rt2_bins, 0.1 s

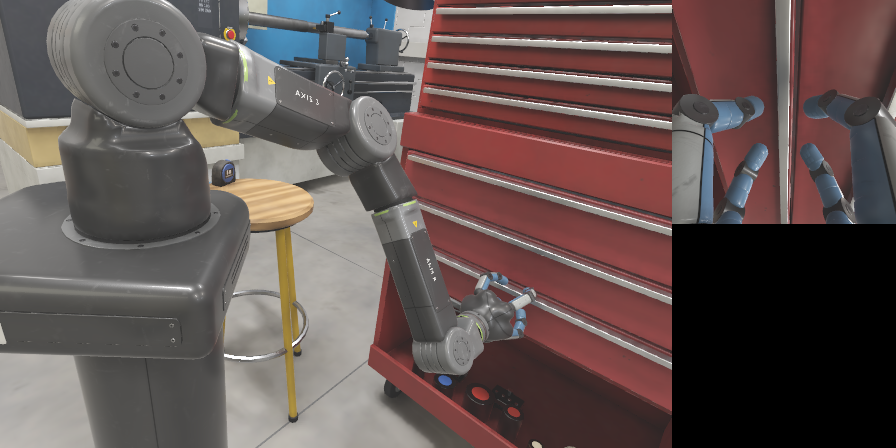R 245 -605 611, 65 -76 0, -54 -46 71, 53, tips 0 -35 146, 34 0 147, 0 34 147, -34 0 147. Camera -409 -186 1035, 92 -7 -40, -4 -100 8

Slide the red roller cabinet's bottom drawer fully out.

0 131 125 128 128 128 128 179 128 129 128 127 128 128 128 127 128 129 128 128
